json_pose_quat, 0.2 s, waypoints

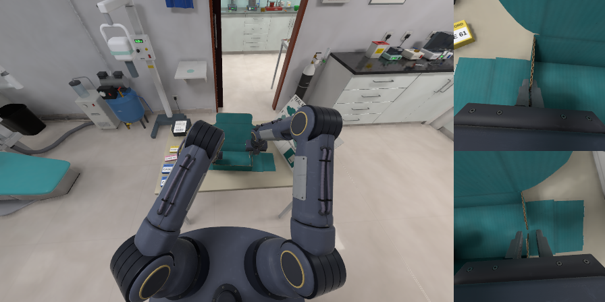R 593 -157 84, 24 -1 -97, -3 -100 0, 24. L 616 76 25, 57 -3 -82, -5 -100 0, 2. Base. Head 0 52. Camera 49 0 791, 62 0 -78, 0 -100 0
{"right": {"position": [0.593, -0.157, 0.084], "rotation": [0.002, 0.993, -0.015, 0.119], "gripper": 0.024}, "left": {"position": [0.616, 0.076, 0.025], "rotation": [0.008, 0.954, -0.022, 0.297], "gripper": 0.002}, "base": [0.000, 0.000, 0.000], "head": [-0.001, 0.900]}

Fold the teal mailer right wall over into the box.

{"right": {"position": [0.587, -0.210, 0.099], "rotation": [0.004, 0.994, -0.025, 0.107]}, "left": {"position": [0.614, 0.077, 0.021], "rotation": [0.007, 0.954, -0.023, 0.300], "gripper": 0.000}, "head": [0.000, 0.900]}
